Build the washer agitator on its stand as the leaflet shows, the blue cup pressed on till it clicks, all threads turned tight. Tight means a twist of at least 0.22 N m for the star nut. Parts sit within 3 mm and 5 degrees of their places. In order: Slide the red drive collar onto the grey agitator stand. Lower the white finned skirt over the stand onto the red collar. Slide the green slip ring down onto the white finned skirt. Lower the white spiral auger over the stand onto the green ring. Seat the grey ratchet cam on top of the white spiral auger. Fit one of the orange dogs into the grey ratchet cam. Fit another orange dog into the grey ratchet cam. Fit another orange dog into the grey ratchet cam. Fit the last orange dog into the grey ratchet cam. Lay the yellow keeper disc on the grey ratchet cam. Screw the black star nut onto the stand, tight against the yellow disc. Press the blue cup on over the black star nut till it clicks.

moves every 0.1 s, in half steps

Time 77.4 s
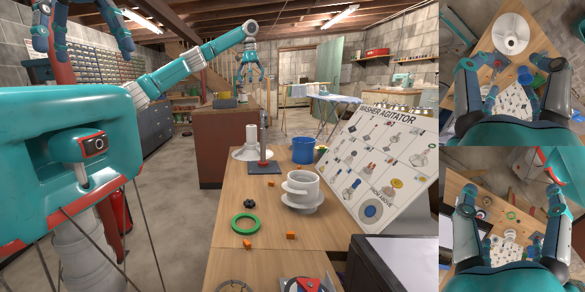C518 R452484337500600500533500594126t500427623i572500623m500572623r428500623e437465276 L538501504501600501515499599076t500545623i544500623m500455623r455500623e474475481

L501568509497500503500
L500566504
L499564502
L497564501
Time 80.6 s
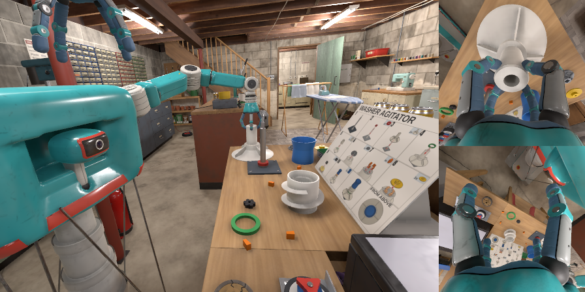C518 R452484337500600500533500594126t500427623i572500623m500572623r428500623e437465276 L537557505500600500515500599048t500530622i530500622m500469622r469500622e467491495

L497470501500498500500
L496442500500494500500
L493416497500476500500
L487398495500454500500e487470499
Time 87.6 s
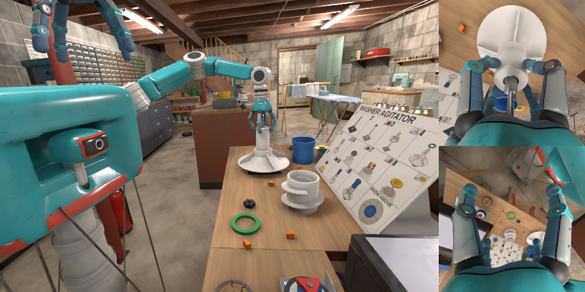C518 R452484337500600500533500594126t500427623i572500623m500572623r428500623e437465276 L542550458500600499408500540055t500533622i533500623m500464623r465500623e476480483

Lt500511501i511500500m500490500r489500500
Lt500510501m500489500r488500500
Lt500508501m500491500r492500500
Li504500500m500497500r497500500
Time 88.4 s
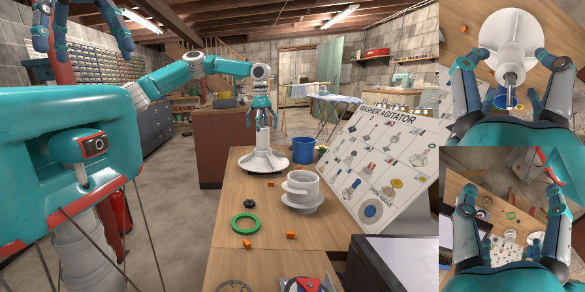C518 R452484337500600500533500594126t500427623i572500623m500572623r428500623e437465276 L541546459500600499408500540103t500559623i558500623m500442624r442500623e475479483

L471462504504504501500
L466462500506506502500t500510500
L465464495507508503500t500504499
L466468489509510504500
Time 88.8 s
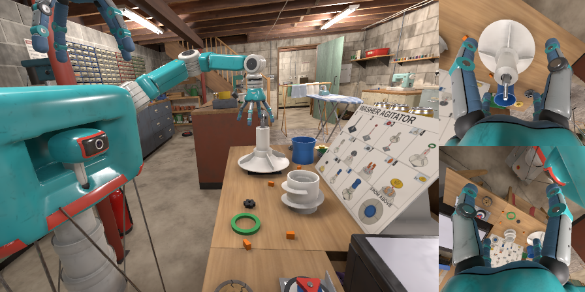C518 R452484337500600500533500594126t500427623i572500623m500572623r428500623e437465276 L534538458498600504411496545126t500572623i572500623m500428623r427500623e471477486

L465472485509510504500
L465478478510512502500
L464484471512512502500
L463488462514514503500e503482486
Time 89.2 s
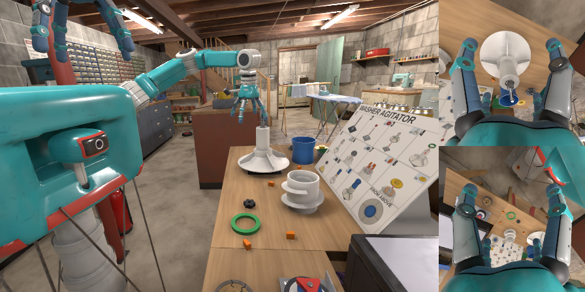C518 R452484337500600500533500594126t500427623i572500623m500572623r428500623e437465276 L527535453497599513415491552126t500572623i572500623m500428623r427500623e469475487

L464492454516516504500e508478479
L465498450516516504500e514480473
L468504449516518504500
L470510444518520503500
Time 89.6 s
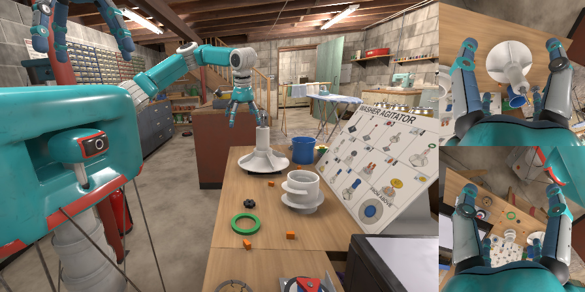C518 R452484337500600500533500594126t500427623i572500623m500572623r428500623e437465276 L520535442497597525423482561126t500572623i572500623m500428623r427500623e471471481

L469514435523522502500
L469520428525526501500
L470524422526528499500
L470532416529532496500e547482394
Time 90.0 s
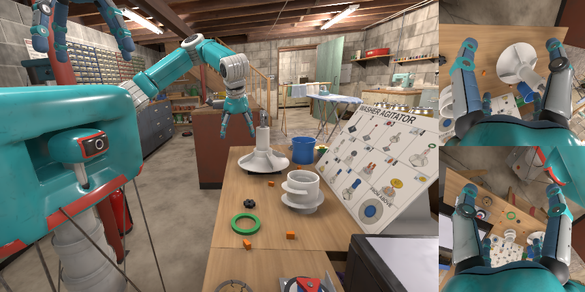C518 R452484337500600500533500594126t500427623i572500623m500572623r428500623e437465276 L513540427504590544436469570126t500572623i572500623m500428623r427500623e480467467

L472538410532534495500e547486372
L474540406533536493500
L475544407533536491500
L479548409532536489500
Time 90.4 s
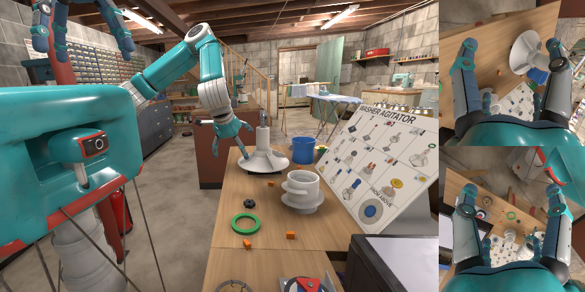C518 R452484337500600500533500594126t500427623i572500623m500572623r428500623e437465276 L509549407524575561453453575126t500572623i572500623m500428623r427500623e489467437

L482550407528534487500
L484552406527534487500e498546354
L487554410525532484500
L490554413523528485500
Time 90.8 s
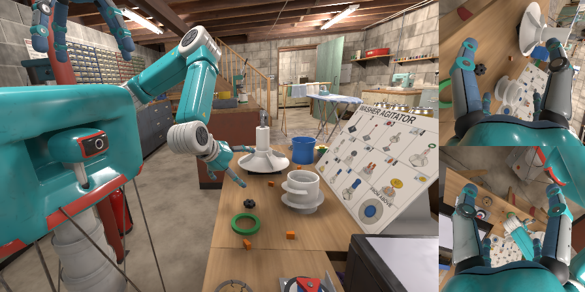C518 R452484337500600500533500594126t500427623i572500623m500572623r428500623e437465276 L507561387547558567465443574126t500572623i572500623m500428623r427500623e488477406

L496552419518526486500
L501548430513522488500
L504544439510516491500
L510538450507508494500
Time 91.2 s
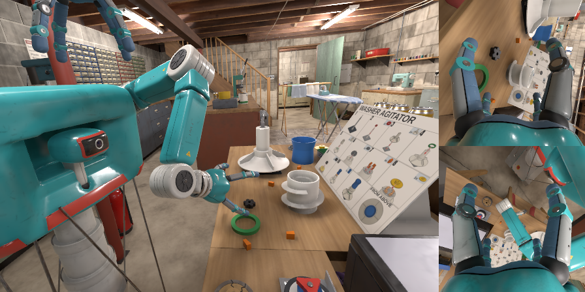C518 R452484337500600500533500594126t500427623i572500623m500572623r428500623e437465276 L508571372560547565471438573126t500572623i572500623m500428623r427500623e483491388

L516532459
L518526468
L516520480
L510510491
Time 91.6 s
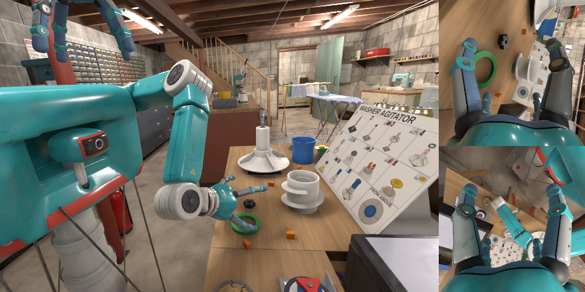C518 R452484337500600500533500594126t500427623i572500623m500572623r428500623e437465276 L511577366560546565471437572126t500572623i572500623m500428623r427500623e481500383

hold
hold
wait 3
Lt500499500i499500500m500501500r502500500
L500500500t500496501i494500502m500506502r506500502
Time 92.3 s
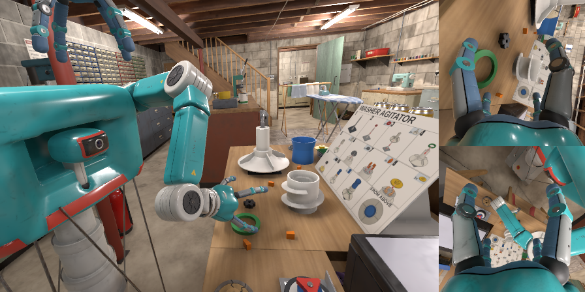C518 R452484337500600500533500594126t500427623i572500623m500572623r428500623e437465276 L512577366561547565471438572126t500571623i572500623m500429623r429500623e481500382

L504502501t500487504i480500505m500519505r519500505
L504506501t500495501i492500502m500507502r508500502
L504506501t500489502i483500503m500517503r518500503
L504506501t500506498i510500497m500491497r491500497
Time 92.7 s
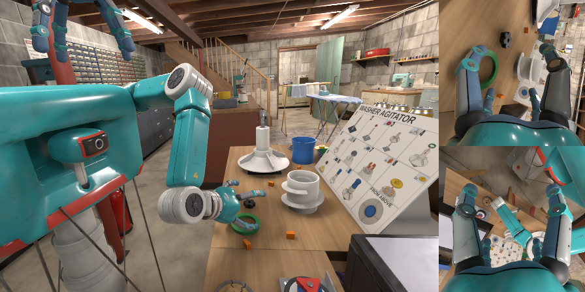C518 R452484337500600500533500594126t500427623i572500623m500572623r428500623e437465276 L513578366561547565471438572105t500561626i557500627m500443627r444500627e481502382

L504506501t500507498
L502508501
L500508500
L498508499
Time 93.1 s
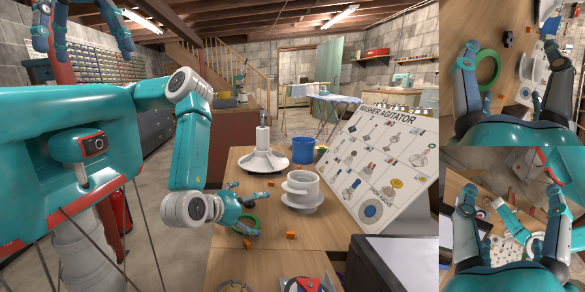C518 R452484337500600500533500594126t500427623i572500623m500572623r428500623e437465276 L514581366561546565471437572125t500569623i569500624m500431624r431500624e481504382

L498508499
L497508501
L499496502
L499496502i501500499m500499499
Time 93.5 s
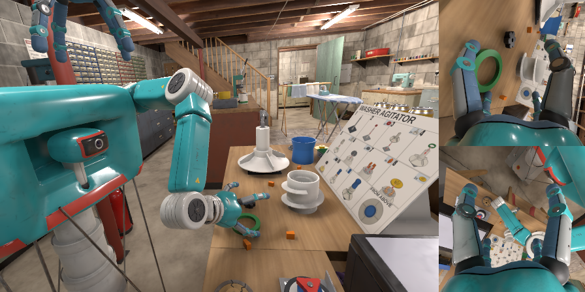C518 R452484337500600500533500594126t500427623i572500623m500572623r428500623e437465276 L513581366560547565471438572125t500570623i569500624m500431624r431500623e481504382

hold
hold
hold
hold
L504500506
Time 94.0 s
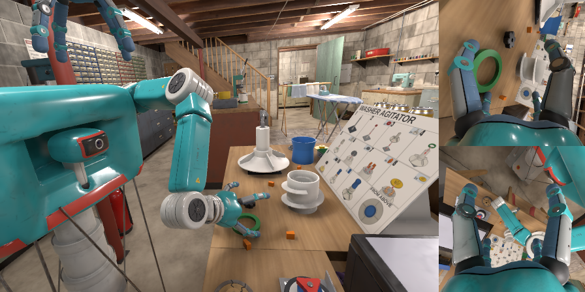C518 R452484337500600500533500594126t500427623i572500623m500572623r428500623e437465276 L513581367561547565471438572126t500570623i570500623m500431623r431500623e481504382

L510500512499500502500
L513502516
L511504515t500496500i496500500m500504500r503500500
L505506508500502500500t500494501i491500502m500509502r508500502
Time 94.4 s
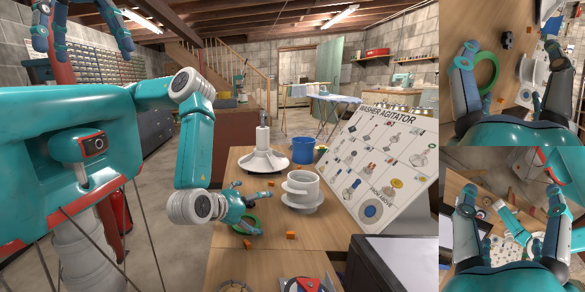C518 R452484337500600500533500594126t500427623i572500623m500572623r428500623e437465276 L516582369560548564471438573123t500569623i568500623m500432623r431500624e483504384

L501508503t500481503i471500503m500528503r528500503
Lt500466501i451500497m500549497r550500497
L497504501t500453493i432500480m500568480r566500480
Lt500462491i432500478m500568478r553500478
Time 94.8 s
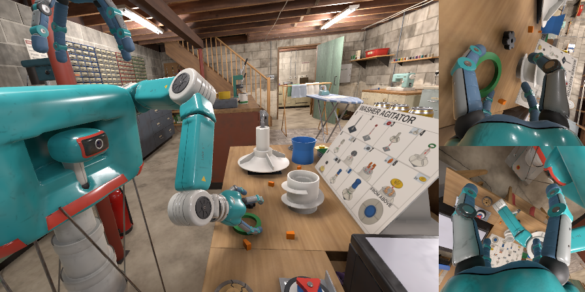C518 R452484337500600500533500594126t500427623i572500623m500572623r428500623e437465276 L516583369561548564472438573081t500535625i560500625m500440625r477500623e483505384

L497502501t500528498i497500498m500503498r466500500
Lt500536503i497500498
Li496500498m500504498r448500509
Lt500510498i494500499m500506499
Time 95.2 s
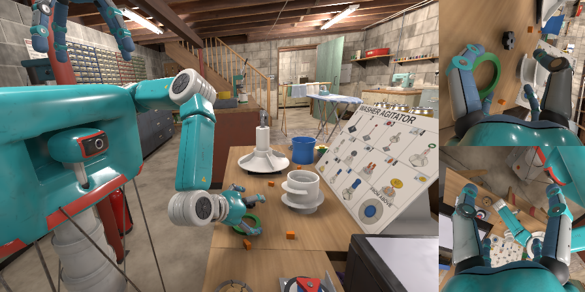C518 R452484337500600500533500594126t500427623i572500623m500572623r428500623e437465276 L516583369561547564472438573103t500555624i561500622m500438622r452500624e483505384

L496502499500500500500i493500500m500507500
Li492500501m500508501
Li491500501m500509502
Li490500501m500510502
Li489500501m500511502
Li489500502m500512502
Li488500502
Li487500502m500513502
Li486500502m500514502
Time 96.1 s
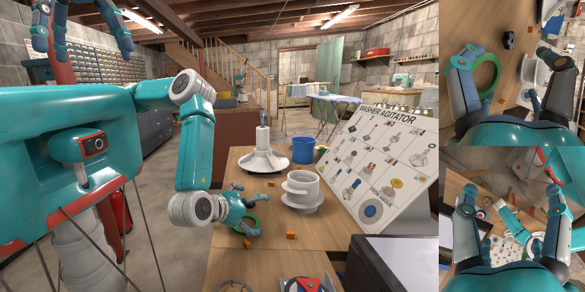C518 R452484337500600500533500594126t500427623i572500623m500572623r428500623e437465276 L516583369561547564471438573105t500557623i561500622m500439622r443500623e483505384

L497492501i485500502m500515502
L499474502m500516503
L502456511i484500502m500517503
L503448525i483500502
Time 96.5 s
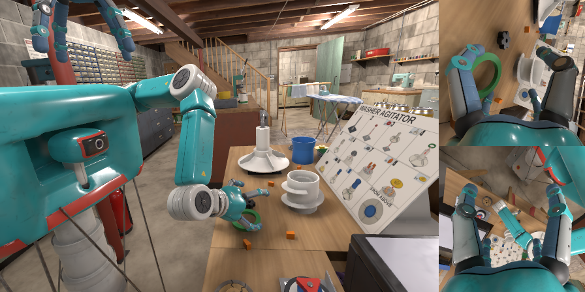C518 R452484337500600500533500594126t500427623i572500623m500572623r428500623e437465276 L516579370561547564472438573105t500557623i561500622m500439623r443500623e484501386

L506440541i482500502m500518502
L512428558i481500501m500519501e515426546
L515420574i480500501e513416561
L515416583i479500501m500520501e510414574
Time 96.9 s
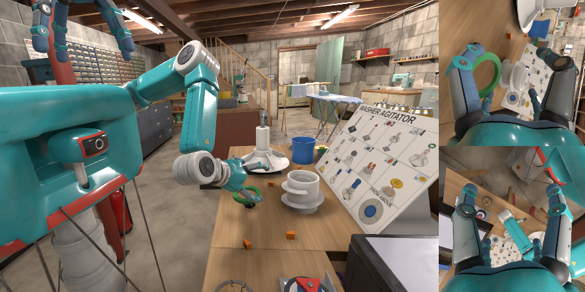C518 R452484337500600500533500594126t500427623i572500623m500572623r428500623e437465276 L519564382561547564472438573104t500557623i561500623m500439623r443500623e487485396

L519416586m500521501e505420581
L518418588i478500501e499422587
L517420590i477500501m500522500e491428591
L518420593i476500501
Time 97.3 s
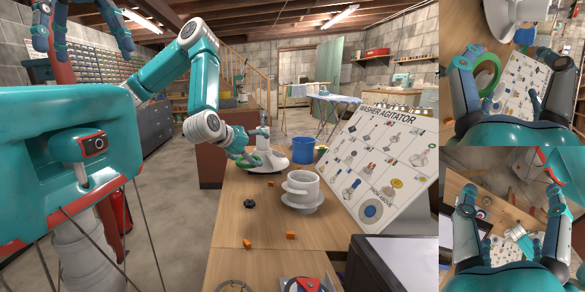C518 R452484337500600500533500594126t500427623i572500623m500572623r428500623e437465276 L523547401561548564472438573104t500557623i561500623m500440623r443500623e487468415

L518424594m500523500
L519426595i475500500
L518428594i474500500m500524500e476472619
L518432593501500498500i473500500e472484620
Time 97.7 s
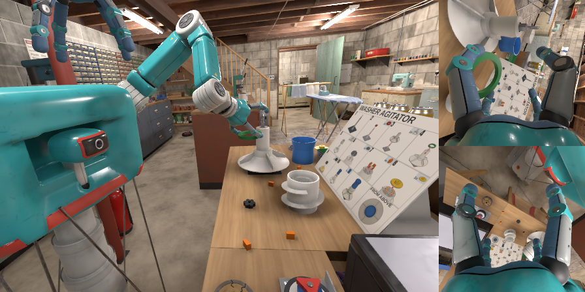C518 R452484337500600500533500594126t500427623i572500623m500572623r428500623e437465276 L527532421560548564472438573104t500557623i561500623m500440623r443500623e482458440

L519440591i472500500m500525500e469496616
L517448586e468508608
L513458578i471500500m500526500e470518596
L513468571i470500499e474528584
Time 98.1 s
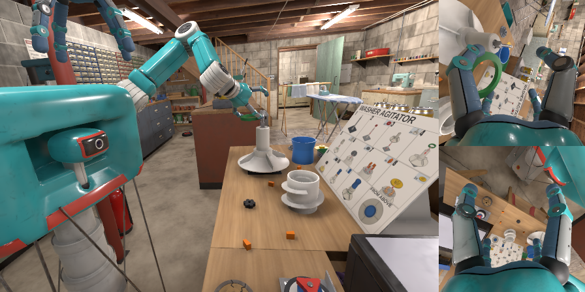C518 R452484337500600500533500594126t500427623i572500623m500572623r428500623e437465276 L531521440561548563472438573104t500557623i561500623m500440623r443500623e475459464

L511478556m500527499
L508488541i469500499
L504492523i468500499m500528499e493516525
L501496509i468500498
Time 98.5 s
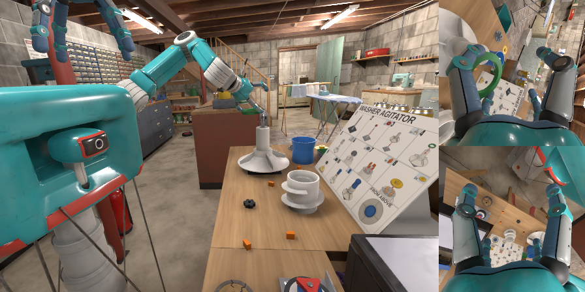C518 R452484337500600500533500594126t500427623i572500623m500572623r428500623e437465276 L533518449561548563472438573104t500557623i561500623m500440622r443500623e472463474

L499498504i467500498m500529499
hold
Li467500498m500530499
Li466500498m500531499
hold
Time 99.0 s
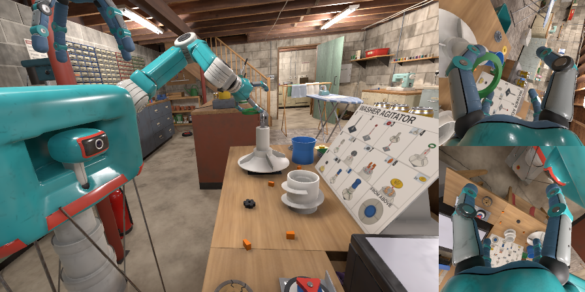C518 R452484337500600500533500594126t500427623i572500623m500572623r428500623e437465276 L533518449561547564472438573104t500557623i560500623m500440622r443500623e472464475

Li465500497m500532499
hold
L507498509i464500497m500533498
L525500524497500503500i464500497m500534498e498522523
L540500541494498504500i463500497e496530533
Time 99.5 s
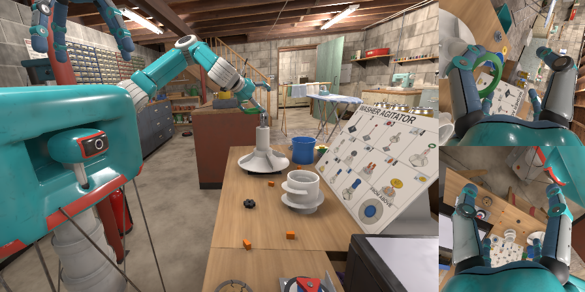C518 R452484337500600500533500594126t500427623i572500623m500572623r428500623e437465276 L537519453560549563473439574104t500557623i560500623m500440622r443500623e472466477

L548502553492500503500m500535498e495536535
L544504547494500504500i462500496m500536498e496530528
L531512536497500503500
L518528520i461500496m500537497
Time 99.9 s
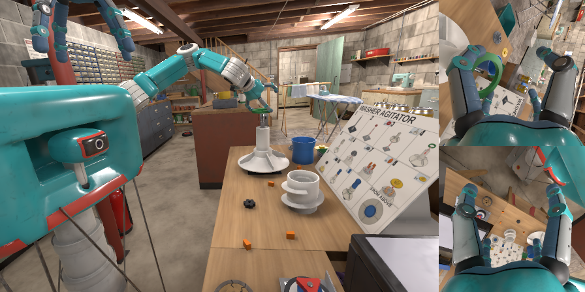C518 R452484337500600500533500594126t500427623i572500623m500572623r428500623e437465276 L546521461558553561474441576104t500557623i560500623m500440622r443500623e471472482

L506548507
L500558500m500538497e518524498
L498556499i460500496e517526500
L497544501m500539497
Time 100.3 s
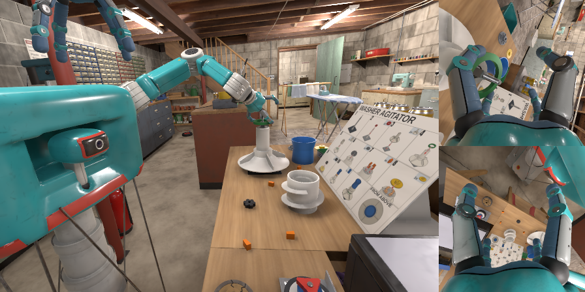C518 R452484337500600500533500594126t500427623i572500623m500572623r428500623e437465276 L546534462558553562474440576104t500557623i560500623m500440622r443500623e474476482

L498530499
L498522499i459500495m500540496
L498520499
L497526501497500501500m500541496
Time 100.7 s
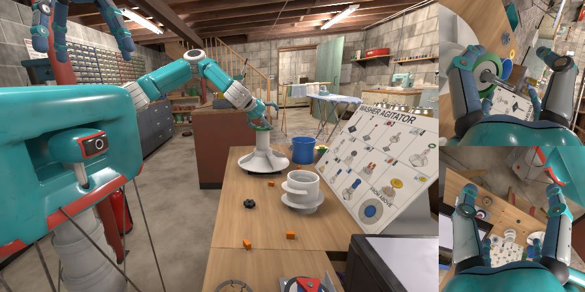C518 R452484337500600500533500594126t500427623i572500623m500572623r428500623e437465276 L546539462558553562474441576104t500557623i560500623m500440622r443500623e477478481

L497538501i458500495
L497552501m500542496
L498568499
L498570499m500543495
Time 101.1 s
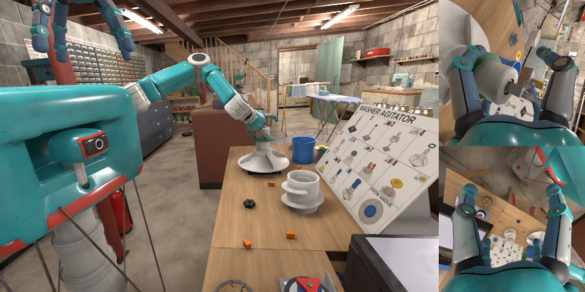C518 R452484337500600500533500594126t500427623i572500623m500572623r428500623e437465276 L546552462558554561474441576104t500557623i559500623m500440622r443500623e480482479

L500560500
L498544499e519516484
L498528499
L497512501
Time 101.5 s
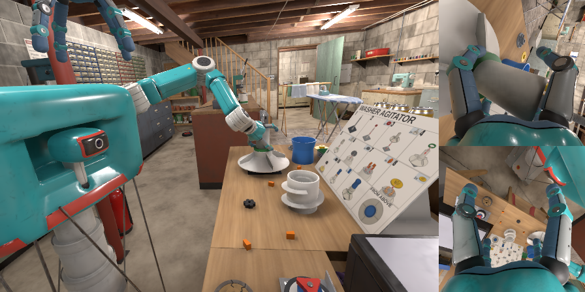C518 R452484337500600500533500594126t500427623i572500623m500572623r428500623e437465276 L546561462558553561474441576104t500557623i559500623m500440622r443500623e484486476

L497504501
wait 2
Lt500505500i462500498m500539498r494500500
Li463500499m500538499
hold
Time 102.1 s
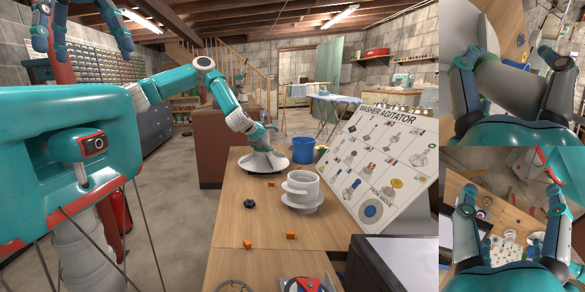C518 R452484337500600500533500594126t500427623i572500623m500572623r428500623e437465276 L546561462558553561474441576108t500561623i559500623m500439623r439500623e484487476

Li464500499m500537500
Li465500499
hold
Lt500503500i468500501m500534501r497500500
L501498503t500504500i470500501m500533502
Li471500501m500532502r497500500
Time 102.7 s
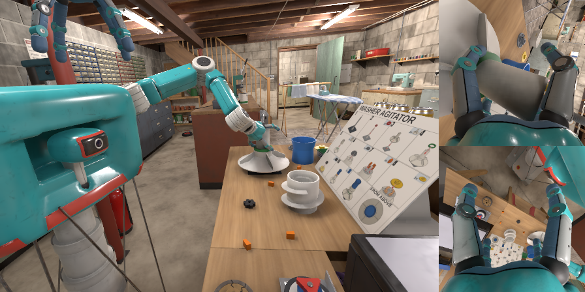C518 R452484337500600500533500594126t500427623i572500623m500572623r428500623e437465276 L546561462558554561474441576113t500565623i560500625m500439624r435500623e484487476

L500496504t500505500i475500503m500528504r495500500
L500494504t500502500i476500503m500527503r497500500
L500494504t500506500i482500505m500521505r494500500
L502494505t500504500i483500505m500519505
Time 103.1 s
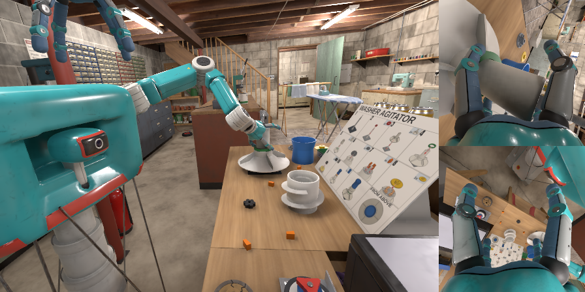C518 R452484337500600500533500594126t500427623i572500623m500572623r428500623e437465276 L546560462558554561474441577118t500570623i562500627m500439627r429500623e484486476

Li485500504m500517504
Li487500503m500514503
Li489500502m500511502
Li491500502m500508501
L499496502i493500501m500506501
L487490489i495500501m500504500
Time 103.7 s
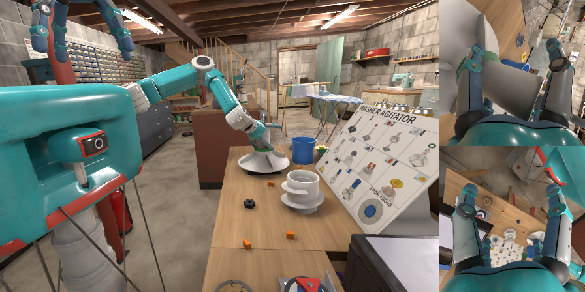C518 R452484337500600500533500594126t500427623i572500623m500572623r428500623e437465276 L546560462558554561474441577120t500572623i562500627m500439628r428500623e484486476

L475484476i497500500m500502500
L470480472i499500500m500500499
L472476472499500502500i502500499m500496498
L477464476490500509500i509500497m500489497
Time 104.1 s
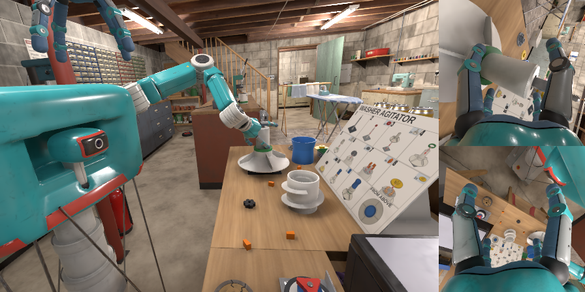C518 R452484337500600500533500594126t500427623i572500623m500572623r428500623e437465276 L540556456557555561475441577121t500572623i562500627m500438626r428500623e484484476

L478448479480500520500i511500496m500489496
L478434485470500529500
L482428491464500533500m500495498
L490424498459500540500
